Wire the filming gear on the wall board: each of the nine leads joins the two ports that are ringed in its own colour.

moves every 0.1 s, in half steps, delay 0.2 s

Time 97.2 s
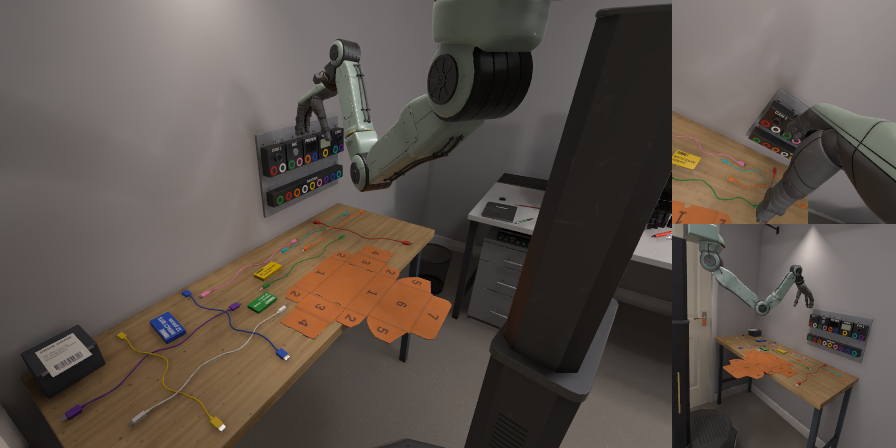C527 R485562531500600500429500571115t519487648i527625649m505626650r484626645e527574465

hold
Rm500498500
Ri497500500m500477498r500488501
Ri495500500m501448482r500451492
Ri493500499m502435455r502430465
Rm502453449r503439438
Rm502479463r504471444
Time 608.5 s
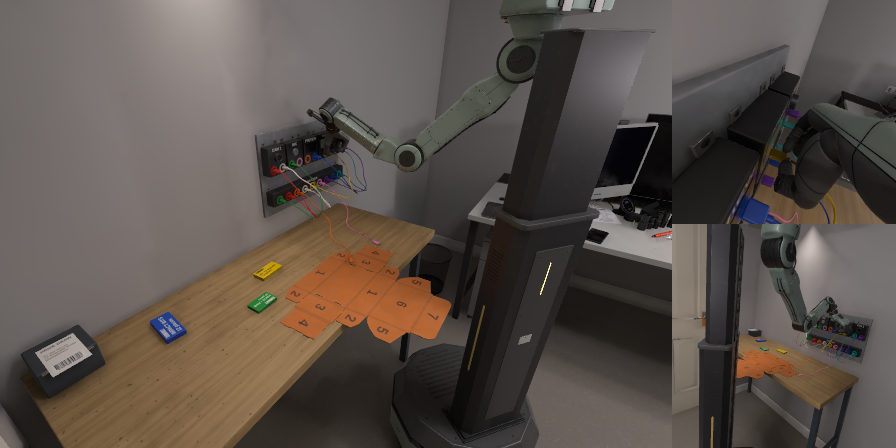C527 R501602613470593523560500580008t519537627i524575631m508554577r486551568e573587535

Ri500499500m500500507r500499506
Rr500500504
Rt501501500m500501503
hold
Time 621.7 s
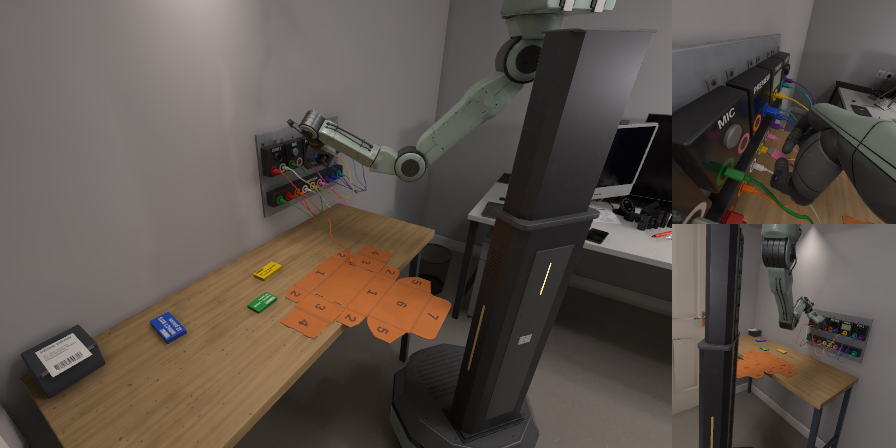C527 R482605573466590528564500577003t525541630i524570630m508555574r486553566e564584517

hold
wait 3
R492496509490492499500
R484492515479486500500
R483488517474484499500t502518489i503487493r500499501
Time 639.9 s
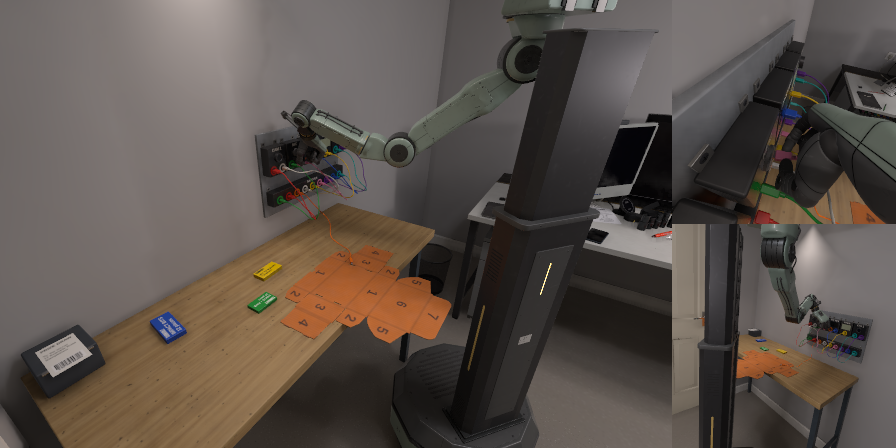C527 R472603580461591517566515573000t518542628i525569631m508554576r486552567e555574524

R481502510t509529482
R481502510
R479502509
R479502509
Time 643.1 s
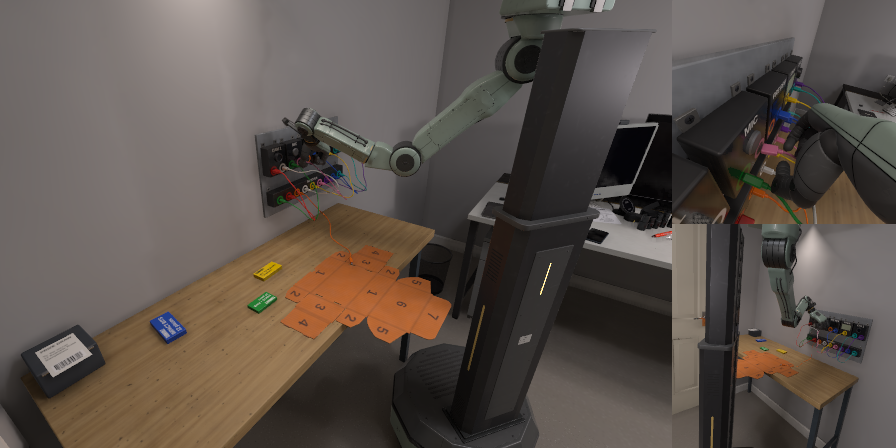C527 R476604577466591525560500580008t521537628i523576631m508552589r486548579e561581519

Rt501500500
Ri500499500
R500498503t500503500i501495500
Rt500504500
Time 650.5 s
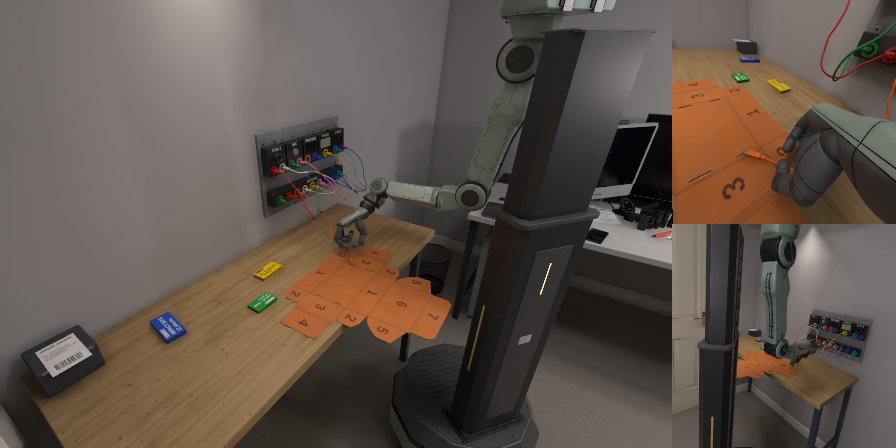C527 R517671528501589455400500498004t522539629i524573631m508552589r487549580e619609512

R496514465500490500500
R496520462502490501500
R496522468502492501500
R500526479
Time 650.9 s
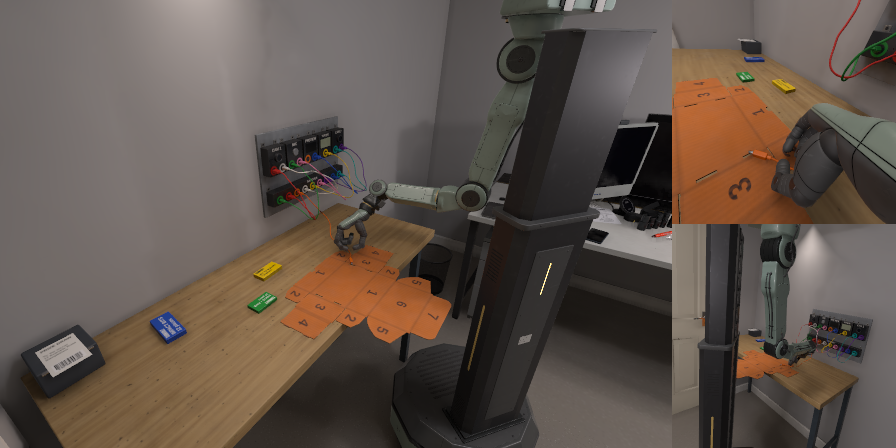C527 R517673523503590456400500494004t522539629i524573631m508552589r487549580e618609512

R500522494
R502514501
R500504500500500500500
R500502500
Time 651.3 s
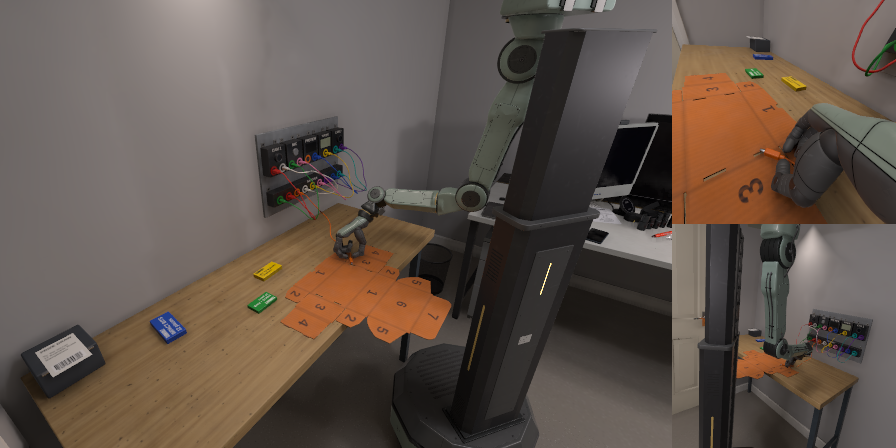C527 R517678519504590456400500491004t523539629i524573631m508552589r487549580e618609512

hold
Rt499501500i500498500
Rt500504500i501495500
hold
Ri501495500
Rt499503500i500495500
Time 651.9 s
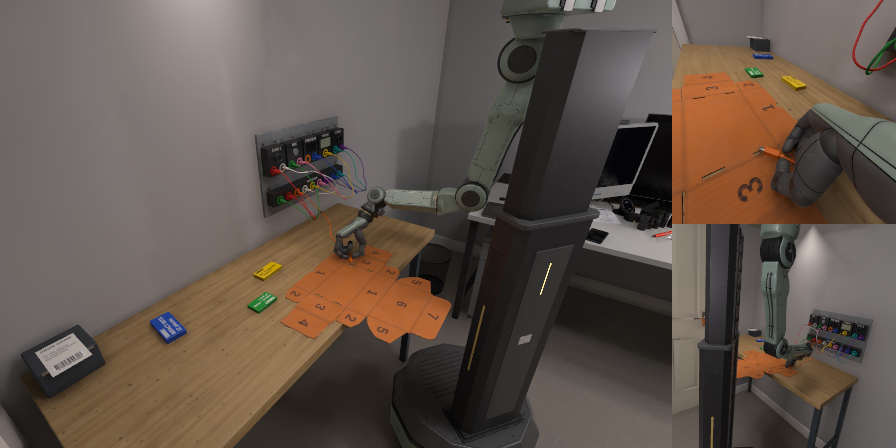C527 R517678519504590456400500491001t523541628i524570631m508552589r487549580e618609512

Ri500495500
Rt499503500i500496500
Rt500504498i501495497
Rt502516491i504485489m500500497r500500497
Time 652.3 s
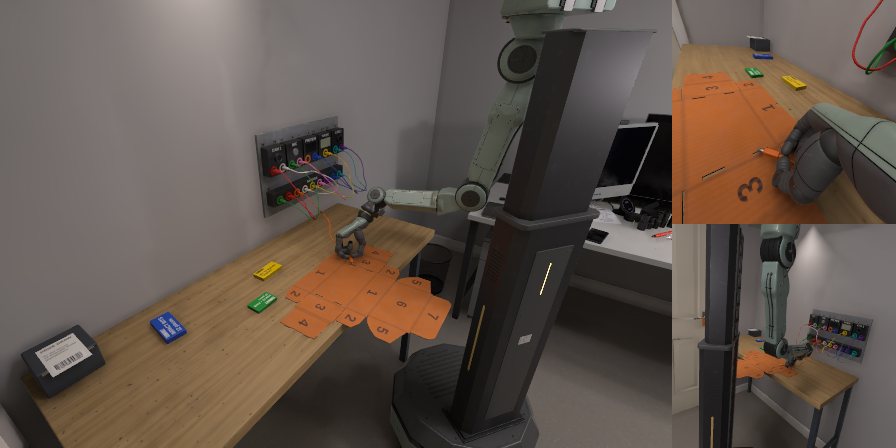C527 R517678519504590456400500491000t523543629i525566631m508552589r487549580e618609512

Rt504526483i506476481m500500496r500500496
R500498500t503523486i505479485
R500484503t502518490i504483489m500500496r500500497
R499470507t501514493i503486492m500500496r500500497
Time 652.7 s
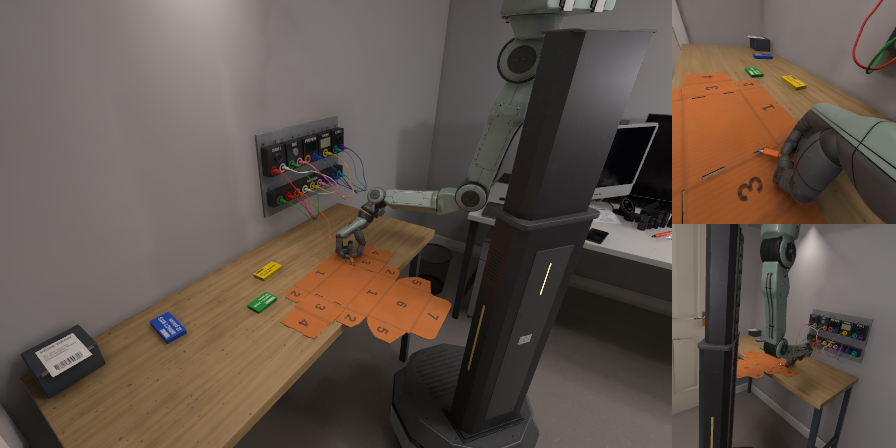C527 R517678519504590456400500491000t524547627i525562629m508552586r487549577e618609512

R499464510t501512493i503488493m500500496r500500497
R499468510t501513493i503487493m500500496r500501497
R499482504m500500496r500501497
R499494502i503487492r500501497
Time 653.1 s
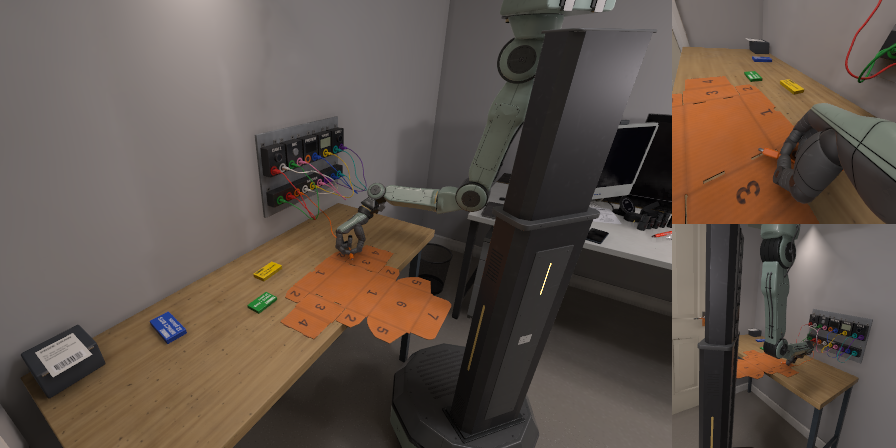C527 R517672521504590456400500491000t523547628i525562630m508552582r487549573e618609512

Rt501514492m500500497r500501497
Ri503486491m500501497r500501497
Rr500501498
R500498500500502500500m500501499r500501499
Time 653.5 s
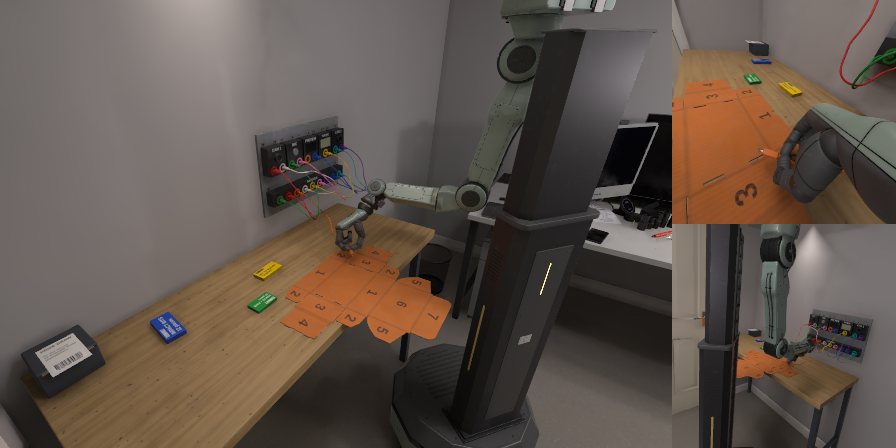C527 R516670521504590456400500491000t523547628i525562630m508553577r486550569e618609512

R502492504500510500500
R502484507500522500500
R501476511500530500500
R502472513500536500500t501516491i503485490
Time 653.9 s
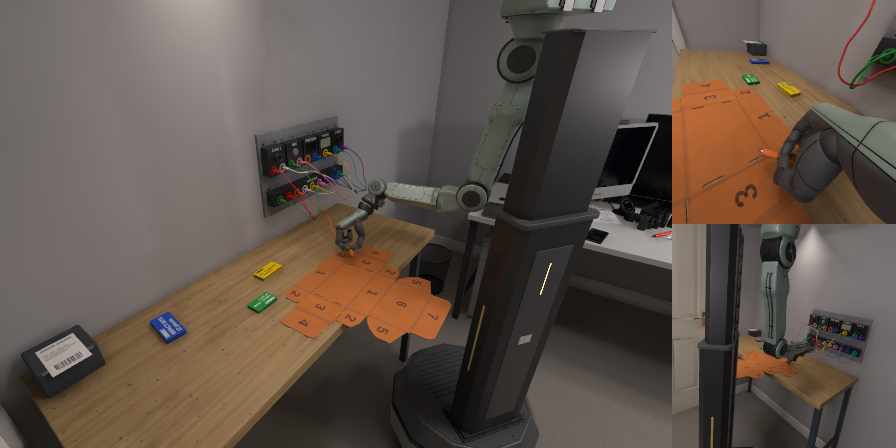C527 R516669522502590456400500497000t523546628i525562630m508554576r486551568e621610510

R501468517502540501500t502519489i504483488
R500462521503542500500t502522487i504480486
R499452528505546497500t503524484i505478483
R498444536508550497500t504528480i506474479
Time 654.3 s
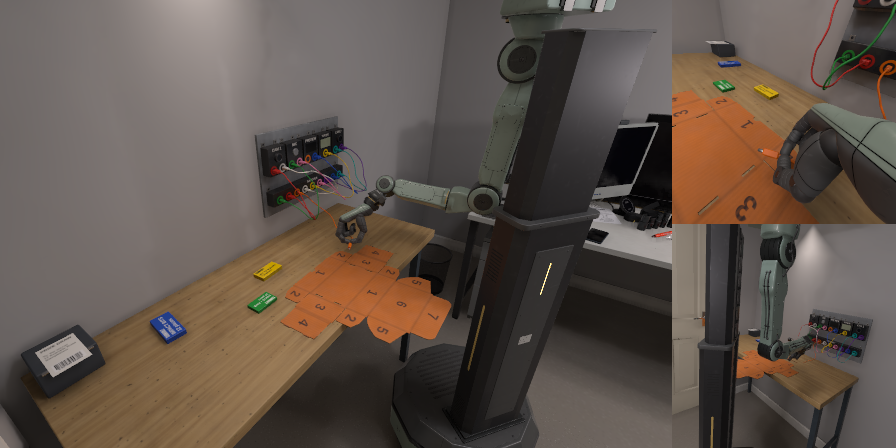C527 R516663525489590458403500525000t523547628i525562630m508554576r486551568e630610505

R498440538508552497500t504529479i506473477
R497440540507552495500
R496440541508552494500
R496438541507554492500
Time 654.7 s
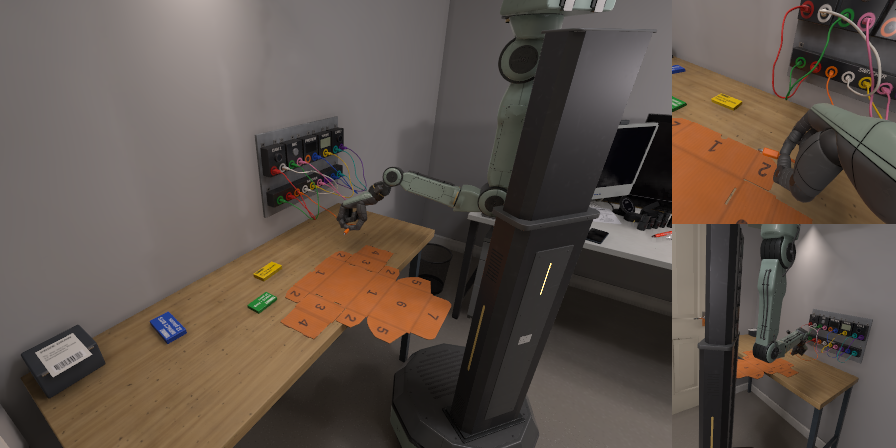C527 R515650534477592469420500560000t523549628i526561630m508554576r486551568e634610503

R493436542505556494500
R490434545504556495500
R489436546501556496500
R486438549498556499500
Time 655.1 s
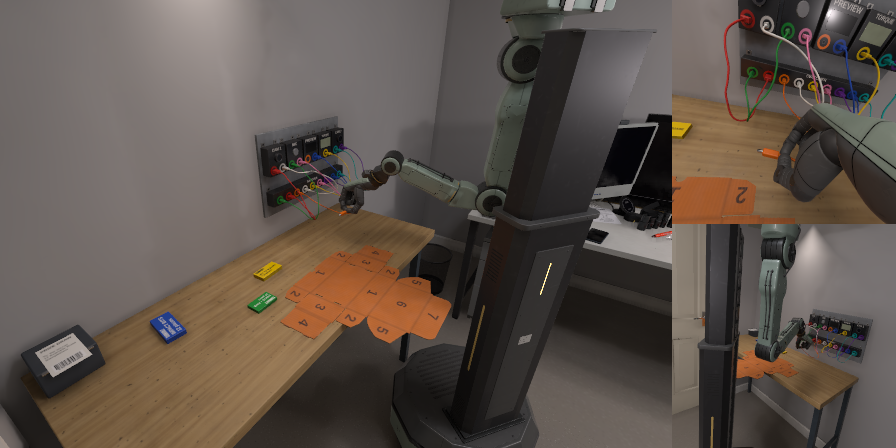C527 R514636544470594484451500587000t523549628i526561630m508554576r486551568e626610506

R482436551500554503500
R480436551500554506500
R480438551499556507500
R478438553501556508500
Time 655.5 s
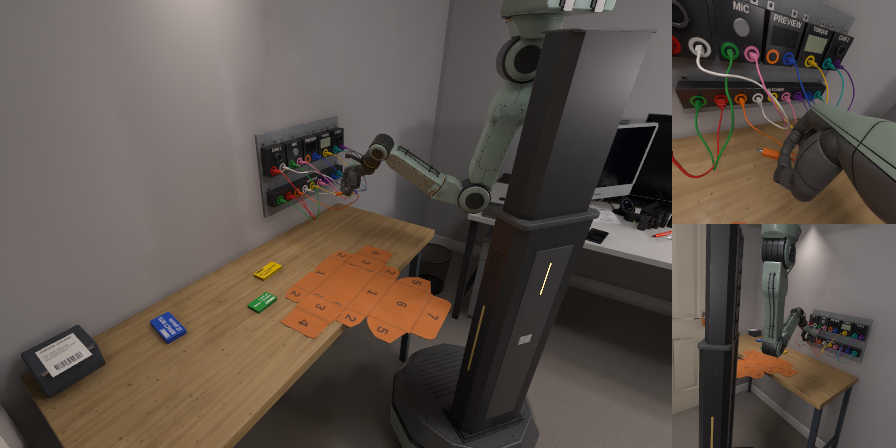C527 R510622555464593497491500600000t523549628i526561630m508554576r486551568e610608509

R475440553502554507500
R475442553503552505500
R468454552503550505500
R457470550502544504500
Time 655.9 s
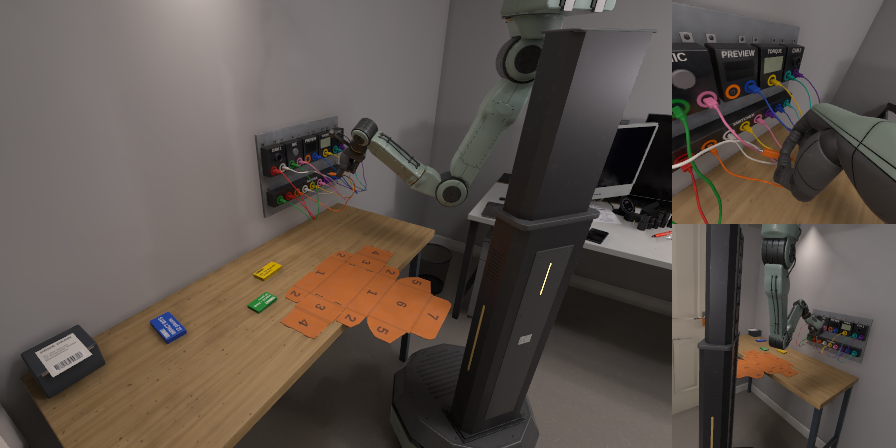C527 R505608568460590514533500594000t523548628i526562630m508554576r486551568e591602514

R449486546502534501500
R450498542501526498500
R457504534500520500500
R464504527502516501500
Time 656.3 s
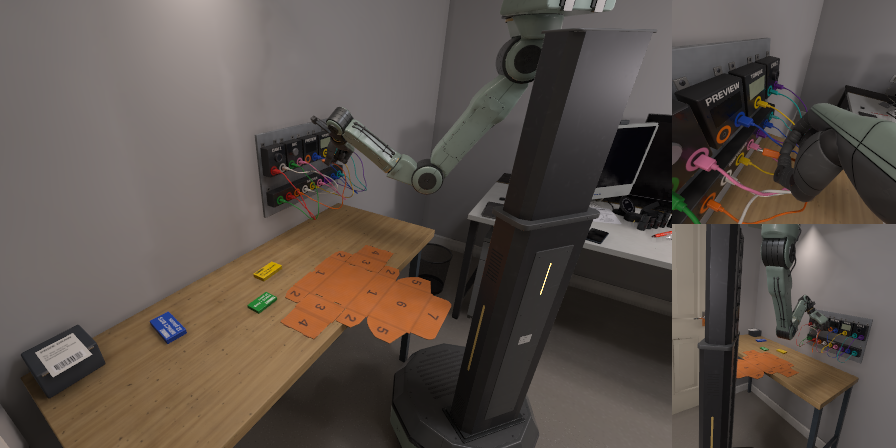C527 R496602579464589527560500580000t523549628i526562631m508554576r486551568e574592519

R478502516502510501500
R493500505
R500500500t504527481i506473478
Rt503524484i505476482m500501499r500501499
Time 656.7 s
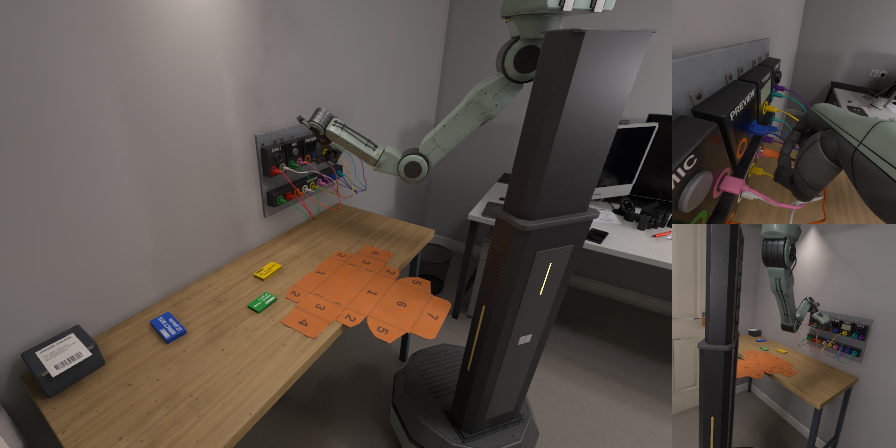C527 R489603584467589531568500573000t523549628i526562631m508554576r486551568e567587521

Rt503520487i505479485m500501497r500501497
Rt502517490i504483488
Rt501514492i503486490r500501499
Rm500500501r500500501
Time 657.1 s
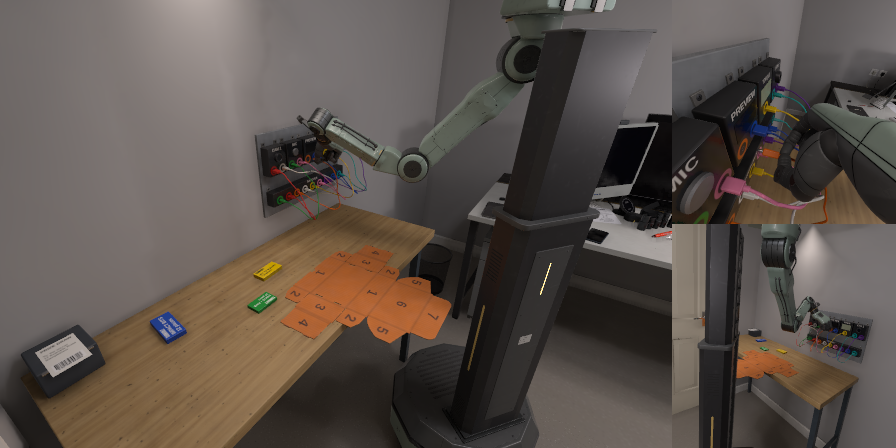C527 R489603584467589531568500573000t523548628i525562631m508555574r486552566e568587521

hold
R492504506m500500502
R483510514r500500501
R480508517
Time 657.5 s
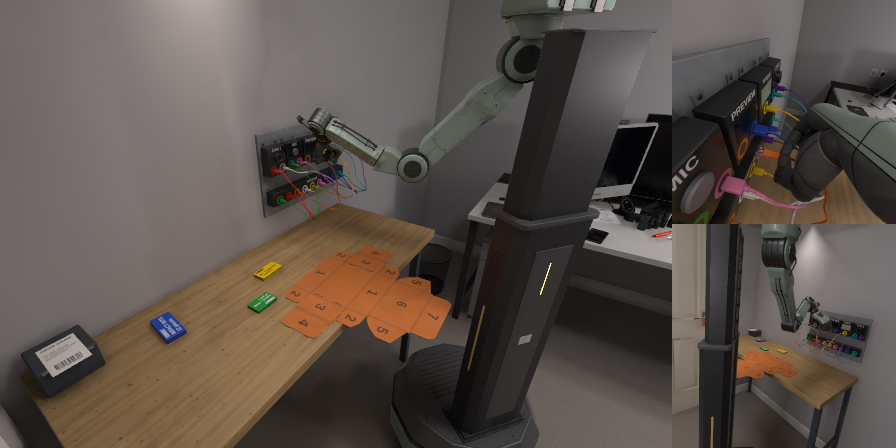C527 R489603584467589531568500573000t523548628i525562631m508555574r486552566e567586521

R483502514
R486500509
R491498508
R492494503
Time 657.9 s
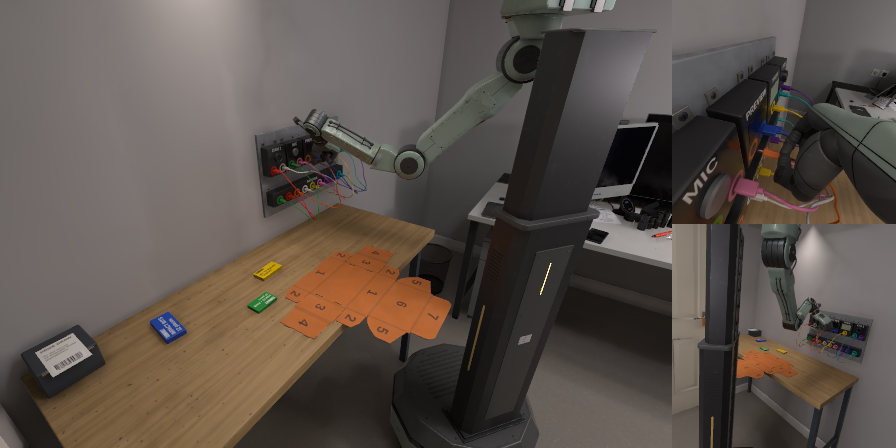C527 R485605587467589531568500573000t523548628i525562631m508555575r486552567e564583523

R492490501t502515491i504484489
R489492504t502518489i504481487
R486496507t503521486i505479484
R484498510t504524484i506477481
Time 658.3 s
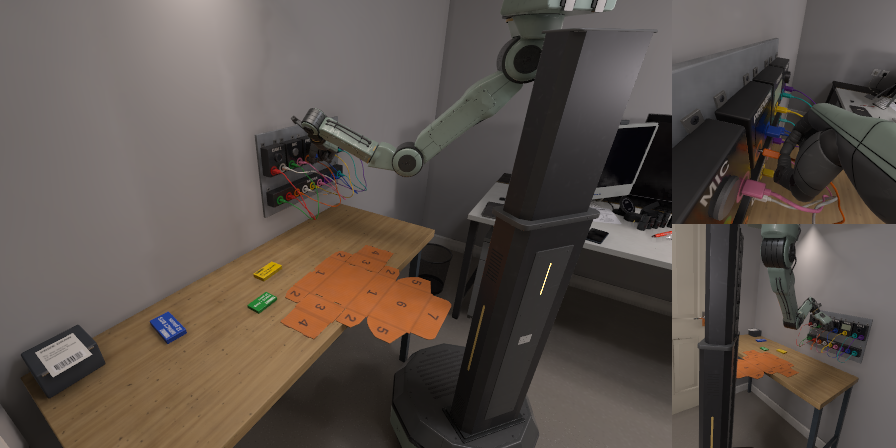C527 R484604588467589531568500573000t523548628i525562631m508555575r486552567e563582523

R481498513t504526482i506474479
R478498516t505529479i507472476
R480498514
R478498516
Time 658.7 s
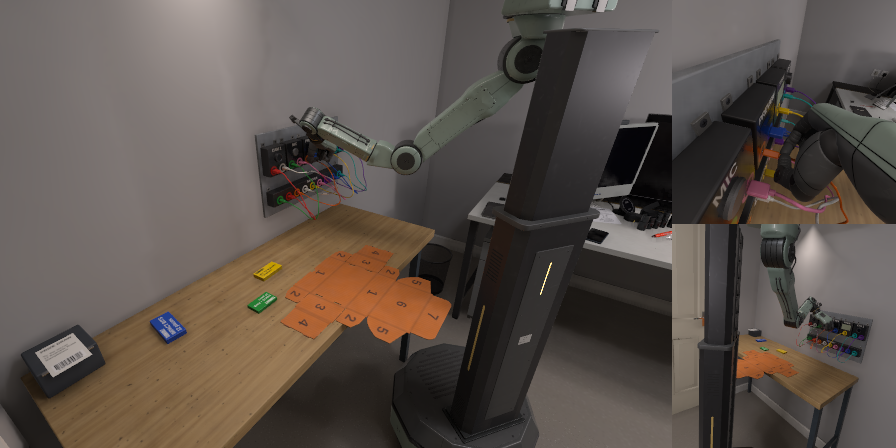C527 R482603588467589531568500573000t523549628i525562631m508555575r486552567e561580524

hold
hold
R489500506500500500500t504526481i506474478m500499501r500499501
R498500499t502513491i503487488m500498505r500498504
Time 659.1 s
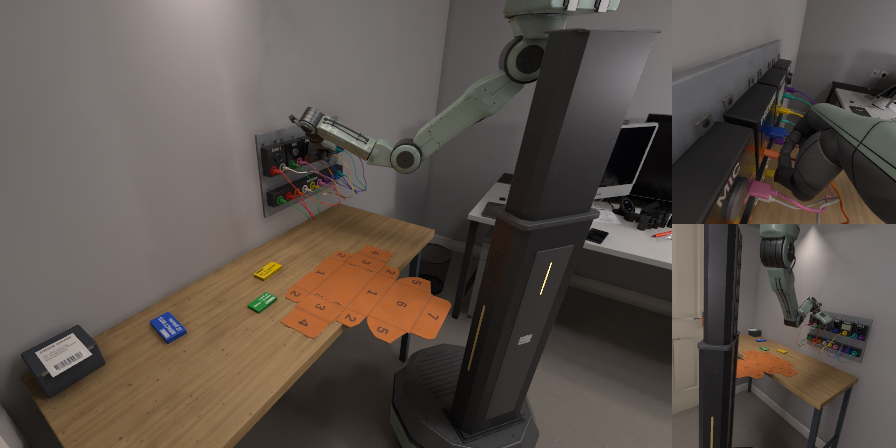C527 R482603588467589531568500573000t523549628i525562631m508555575r486552567e561580524

R501500498t500494499i499508497m500499509r500497509
R503498497t499483502i497518500m500498510r500497511
R512484492t499481503i497519501m500499509
R524470484i498513502m500499505
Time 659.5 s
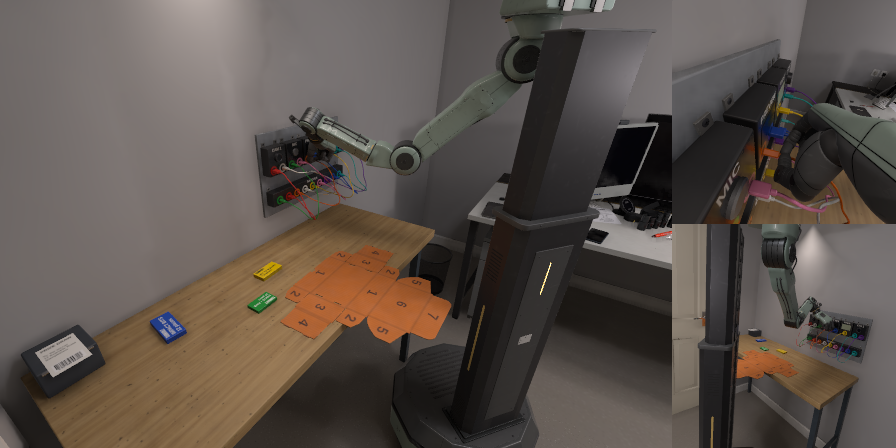C527 R482604588467589531568500573000t523547627i525566628m508553582r487549573e562581524

R544472474503496503500t500495499i500504500m499501503
R560480465506494505500t500501499r500500501
R574484458508494509500t500502499i500499500
R582484452508494509500
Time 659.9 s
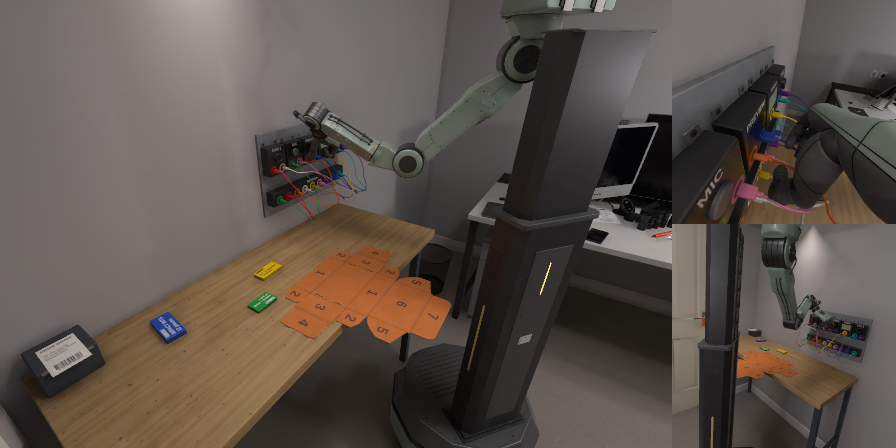C527 R489598584465588532567500574018t522530630i523582630m508552589r487548579e569588520

R585486454509494508500
R582488457508496509500
R581492459508496509500
R577494461508496509500
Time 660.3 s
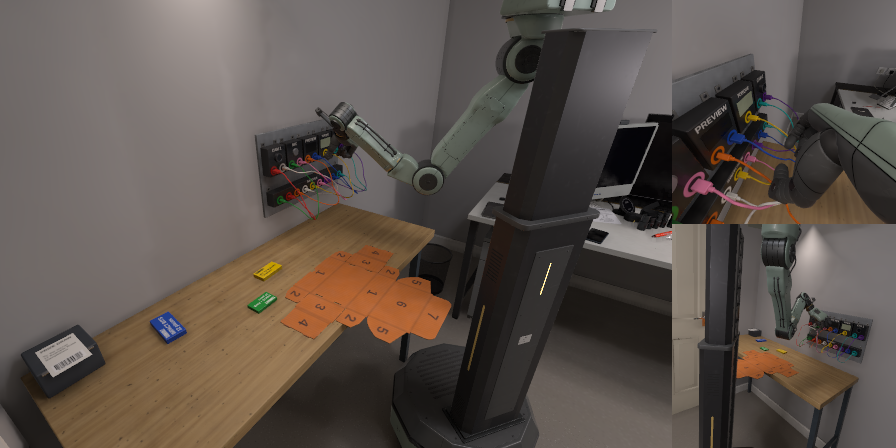C527 R507594574457583535563500578016t522532629i523581631m507553589r487548580e586599513

R577494463509498511500
R578494465509500511500
R577496466508500509500
R573496465508498509500
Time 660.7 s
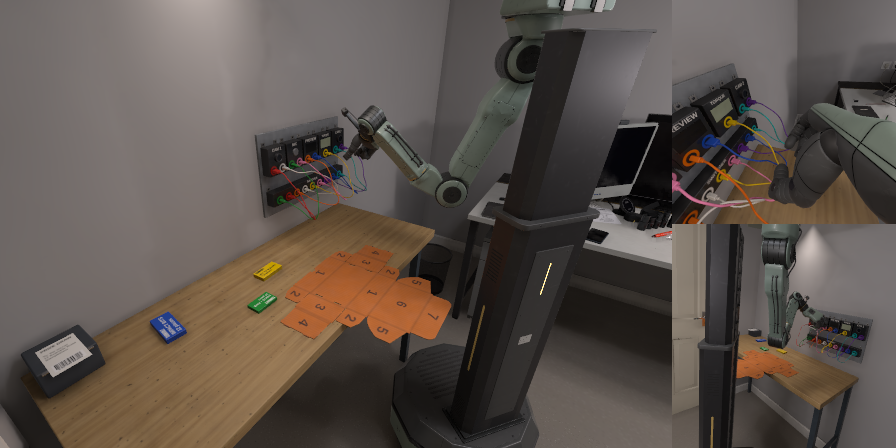C527 R523592566449577539561500579016t522532629i523581631m507553589r487548580e604607508

R562496472508498509500
R548498478506498505500
R529500488503500503500
hold
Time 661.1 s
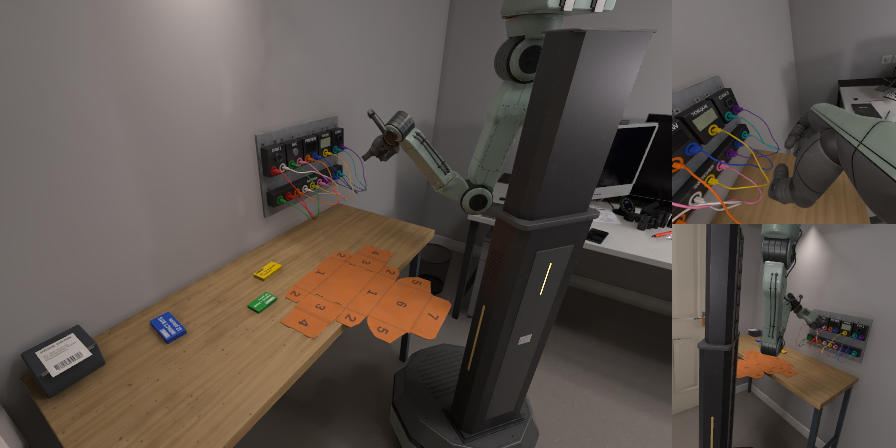C527 R538591559443570542560500580016t522532629i523581631m507553589r487548580e621610505

hold
hold
hold
hold
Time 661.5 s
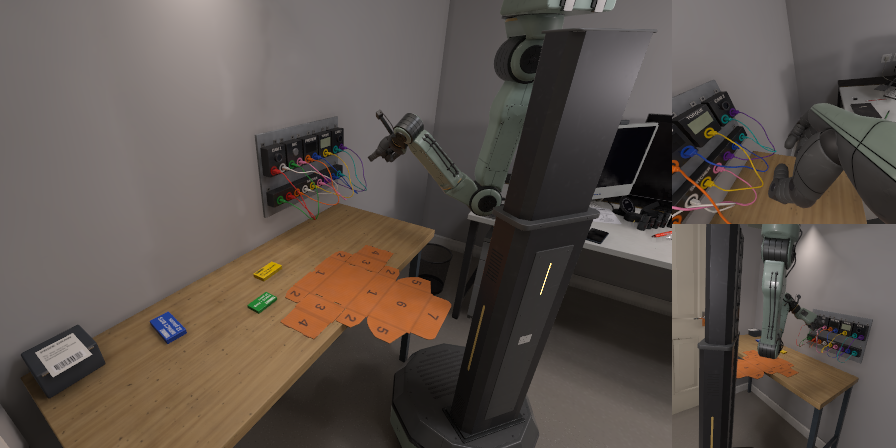C527 R540591558442570543560500580016t522532629i523581631m507553589r487548580e623610505

hold
hold
hold
hold
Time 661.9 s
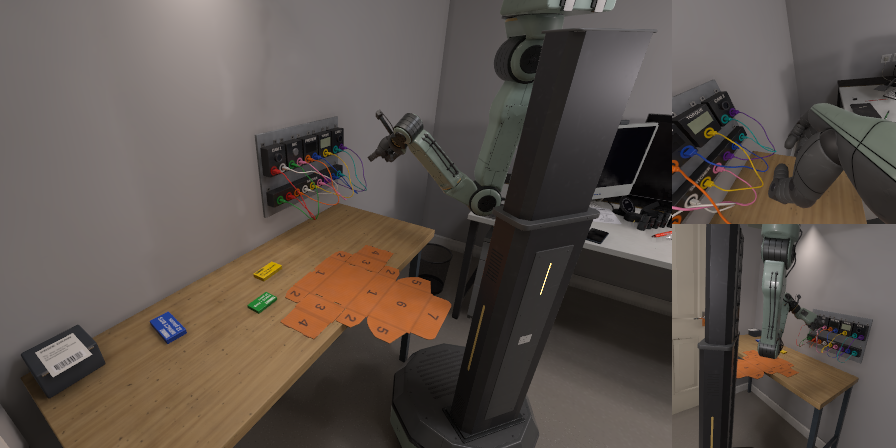C527 R540591558443570543560500580016t522532629i523581631m507553589r487548580e623610505

hold
R501500498
hold
hold
hold
